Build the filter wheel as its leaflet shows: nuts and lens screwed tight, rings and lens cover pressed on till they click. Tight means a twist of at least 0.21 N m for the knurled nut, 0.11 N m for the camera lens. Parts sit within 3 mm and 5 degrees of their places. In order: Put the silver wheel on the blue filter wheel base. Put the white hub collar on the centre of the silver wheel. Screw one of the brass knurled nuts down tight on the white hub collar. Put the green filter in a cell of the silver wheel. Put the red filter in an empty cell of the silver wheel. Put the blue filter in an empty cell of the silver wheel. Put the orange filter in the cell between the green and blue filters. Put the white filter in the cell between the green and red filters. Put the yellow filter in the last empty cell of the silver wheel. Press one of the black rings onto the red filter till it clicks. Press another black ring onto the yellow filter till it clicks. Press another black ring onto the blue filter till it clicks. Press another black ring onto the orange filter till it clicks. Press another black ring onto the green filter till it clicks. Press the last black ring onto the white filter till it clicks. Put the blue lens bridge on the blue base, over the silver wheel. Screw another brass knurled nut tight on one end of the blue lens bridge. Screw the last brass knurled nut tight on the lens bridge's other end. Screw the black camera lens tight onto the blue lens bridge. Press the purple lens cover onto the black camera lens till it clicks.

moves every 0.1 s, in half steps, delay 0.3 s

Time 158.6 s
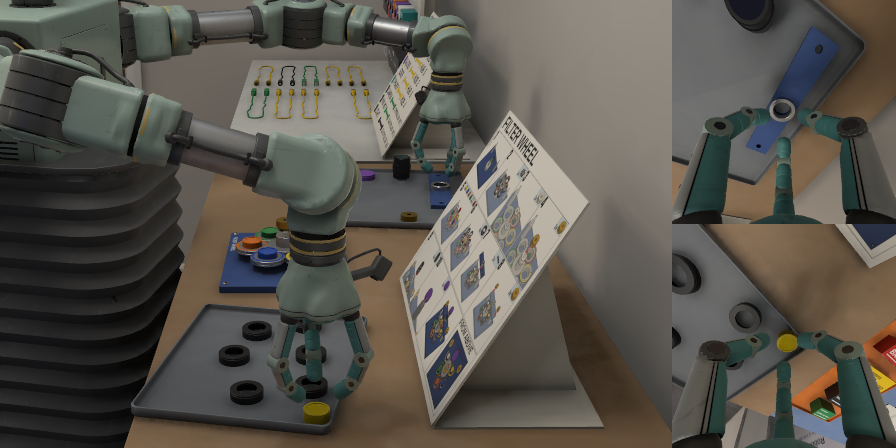C519 R496630491500600500515500401037t500474646i523513646m477513647e428551493 L553627699500600500557500582037t500527647i523487646m478487646e483561715

hold
R495508494502522499500
R494520487502542499500
R493528486502542499500
R494526492
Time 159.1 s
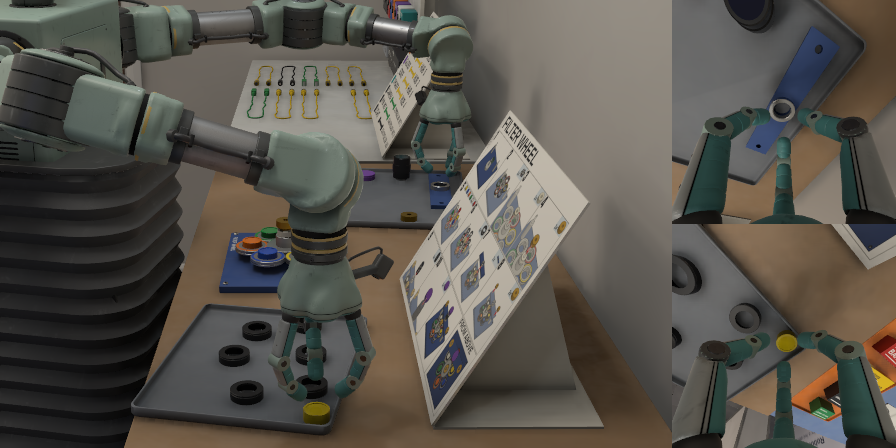C519 R496630491500600500510500401037t500474646i523513646m477513647e428551493 L553627699500600500557500582037t500527647i523487646m478487646e483561715

R496520497
R496516502500502500500
R496512502
hold
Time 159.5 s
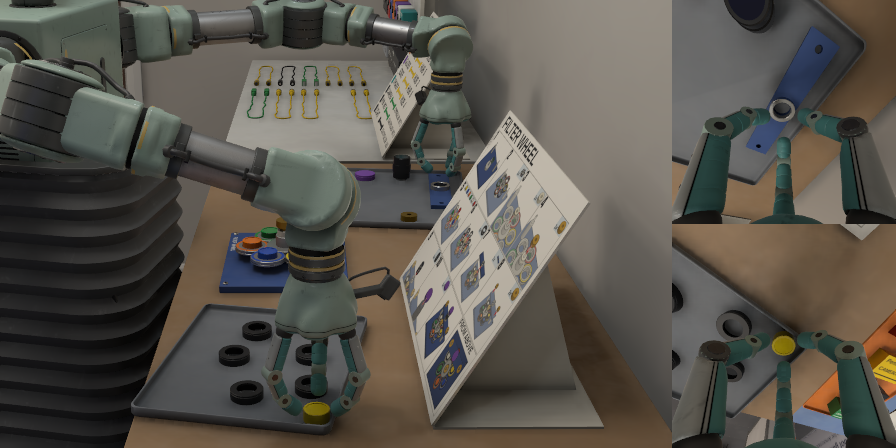C519 R496635489500600501495501400037t500474646i523513646m477513647e428554492 L553627699500600500557500582037t500527647i523487646m478487646e483561715

R498504501
Ri500501501
hold
hold
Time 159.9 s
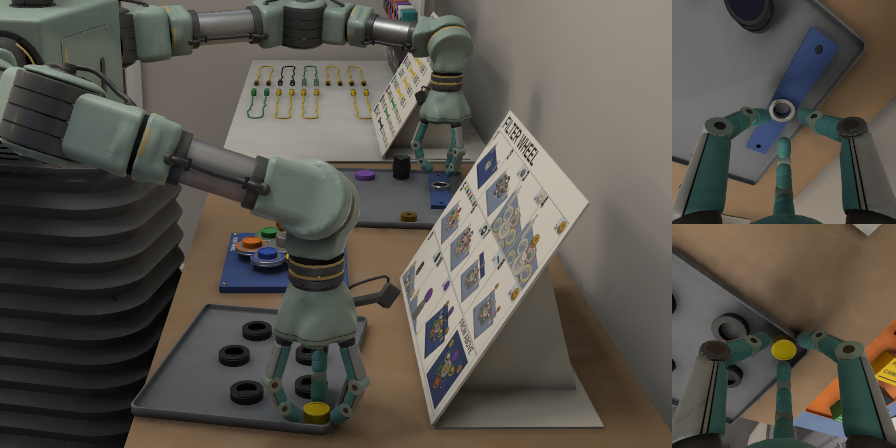C519 R496636489500600501495501400037t500474646i523513646m477513647e428555493 L553627699500600500557500582037t500527647i523487646m478487646e483561715

hold
Ri498500500
Rt500504500m504498500
Ri499500499
Rt500504500m504498500
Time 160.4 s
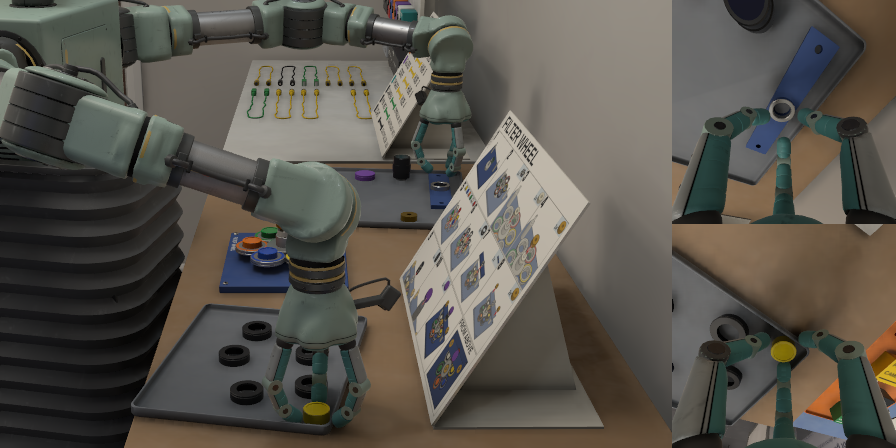C519 R496637489500600501495501400038t500474646i525514647m477513647e428556493 L553627699500600500557500582037t500527647i523487646m478487646e483561715

Rt500504500m504498500
R496496502t500504500m504498500
Rt500504500m504497500
Rt500501500i497499500m502498499
